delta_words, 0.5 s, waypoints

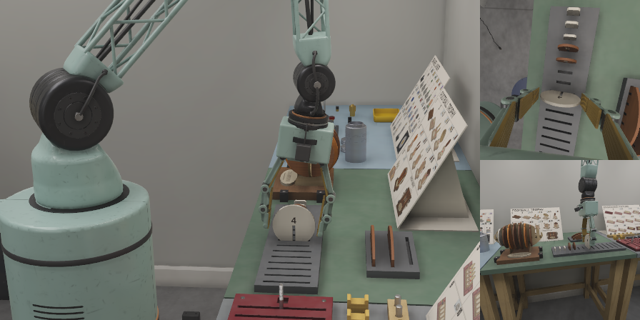R 103 655 1617, -14 99 1, 98 14 -14, 112. Base. Camera 700, -1 29 96, 100 3 0

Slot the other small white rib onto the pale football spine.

R right 0 tipaway 0 close 53 B500500500
